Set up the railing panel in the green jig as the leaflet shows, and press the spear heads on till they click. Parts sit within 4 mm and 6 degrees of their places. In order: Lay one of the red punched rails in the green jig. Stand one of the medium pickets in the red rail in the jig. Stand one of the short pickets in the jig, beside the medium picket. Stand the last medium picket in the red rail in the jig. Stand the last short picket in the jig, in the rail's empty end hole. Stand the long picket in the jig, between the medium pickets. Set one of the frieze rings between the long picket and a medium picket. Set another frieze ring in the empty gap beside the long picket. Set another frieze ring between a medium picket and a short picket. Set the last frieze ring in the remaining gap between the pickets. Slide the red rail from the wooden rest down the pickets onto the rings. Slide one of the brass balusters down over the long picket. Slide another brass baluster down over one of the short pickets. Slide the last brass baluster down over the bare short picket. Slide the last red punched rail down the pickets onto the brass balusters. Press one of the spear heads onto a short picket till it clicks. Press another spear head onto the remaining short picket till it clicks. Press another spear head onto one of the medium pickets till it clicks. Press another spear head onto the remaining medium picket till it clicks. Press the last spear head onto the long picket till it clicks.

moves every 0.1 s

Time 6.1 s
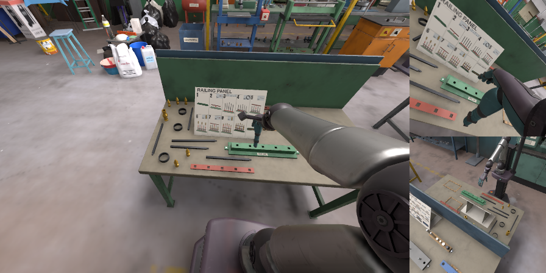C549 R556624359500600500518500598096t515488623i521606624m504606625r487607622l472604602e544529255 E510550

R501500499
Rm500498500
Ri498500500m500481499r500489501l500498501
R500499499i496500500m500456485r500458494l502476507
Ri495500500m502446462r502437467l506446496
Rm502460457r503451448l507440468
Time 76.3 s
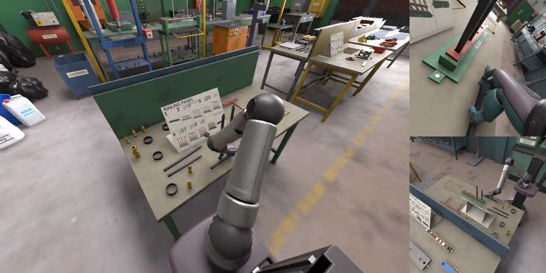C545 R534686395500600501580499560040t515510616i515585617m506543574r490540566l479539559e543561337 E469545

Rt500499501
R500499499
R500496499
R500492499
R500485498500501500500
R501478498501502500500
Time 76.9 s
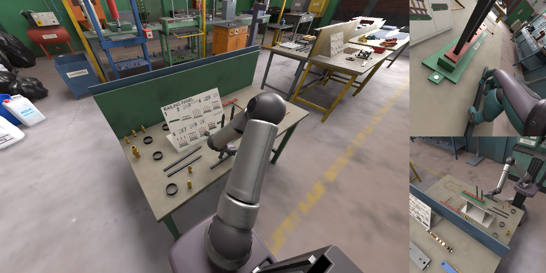C545 R534684395500600501580499559041t515509617i515585617m506543574r490540566l479539559e543560336 E469545

R503470495502506502500
R506465493503511503500
R510464488505519505500
R512465485506525506500
R514469483507531506500
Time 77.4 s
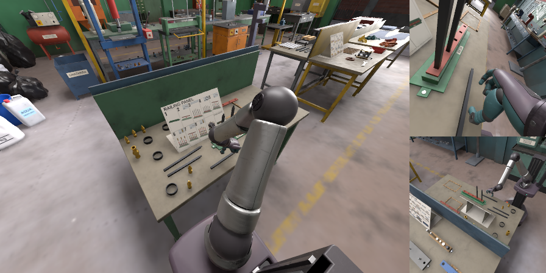C545 R537669391495600508592501539041t515509617i515585617m506543574r490540566l479539559e542550326 E469545

R514474483507535506500
R512480484506538505500
R509485487504539504500e499499499
R505492490502539503500e500506509
R502498494499539502500
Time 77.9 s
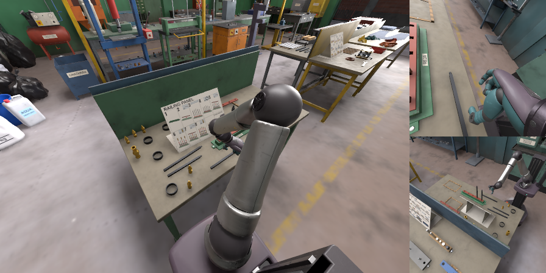C545 R541662386496598518599506489041t515509617i515585617m506543574r490540566l479539559e541547321 E469545

R498506498497539502500
R495512502495539503500
R490521507493537503500
R487526511491534503500
R486529513490529503500
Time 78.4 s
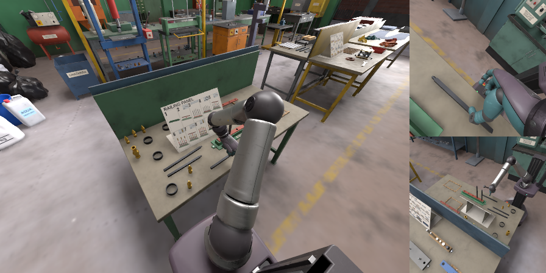C545 R539668387501599511578506437041t515509617i515585617m506543574r490540566l479539559e541558335 E469545

R486527512491523502500
R490521510493516502500
R492515507495510501500
hold
R498503501499502500500
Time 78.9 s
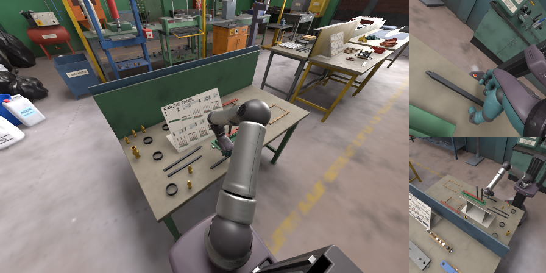C545 R534677391500600500560500420041t515509617i515585617m506543574r490540566l479539559e540572346 E469545

hold
R500500499
hold
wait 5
Rt501510491i501488490
Rt502512490
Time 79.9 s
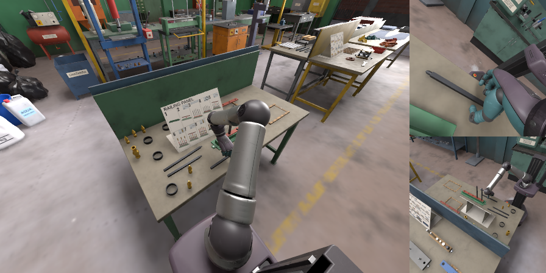C545 R534677391500600500560500420030t516515612i516577611m506543574r490540566l479539559e540572347 E469545

Rt501510492i501490493
R500499499t501507497i501494499
Rt500503499
Ri500496500
hold
Rt500503500i500498500
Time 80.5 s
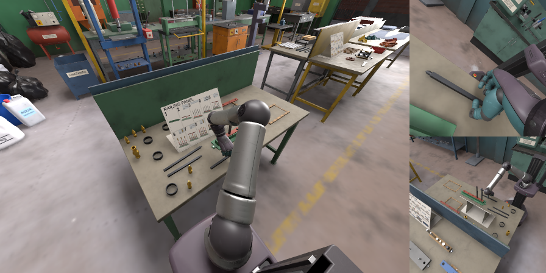C545 R534677391500600500560500420017t516523606i517567608m506543574r490540566l479539559e540572347 E469545

Rt501504500
Rt500501499i500498499
Rt501505498i501494497m500500498r500500498l500500499
Rt500501499i500498499m500500499r500500501l501500500
Rt501504499i501496499m500500498r500500499l500500499
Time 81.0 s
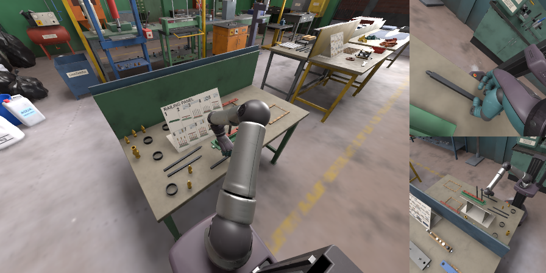C545 R534677391500600500560500420010t517528605i518563606m506543573r490540565l479539559e540572347 E469545

Rt500499502i499503502m500500501r500500501l500500501
Rt500499501
Rt500498501
R500501499
R501505499i500501500
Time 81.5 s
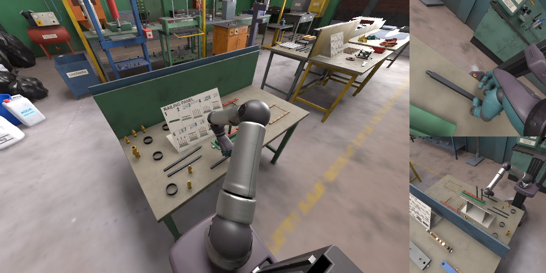C545 R534677391500600500560500420012t517527606i517566608m506543574r490540566l478539560e540572347 E469545

R501512498500499500500
R501520498
R501524498500498500500
R501523498
R500519498
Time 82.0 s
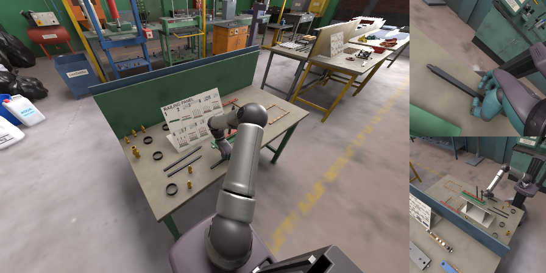C545 R535686391500600500561500421013t517527606i517567608m506543574r490540566l478539560e540576349 E469545

R500513499
R500508499
hold
hold
hold
Rt500505500i500495500
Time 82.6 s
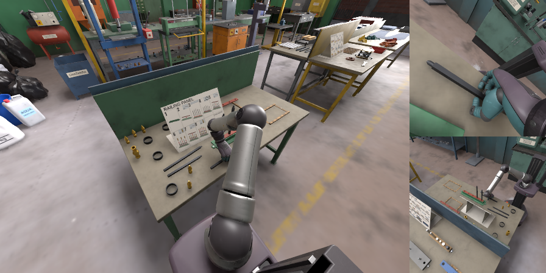C545 R535689391500600500561500421013t517528606i517567608m506543574r490540566l478539560e540579350 E469545

hold
Ri501495500
Ri501494500
Rt500501500
Rt500502500i500494500
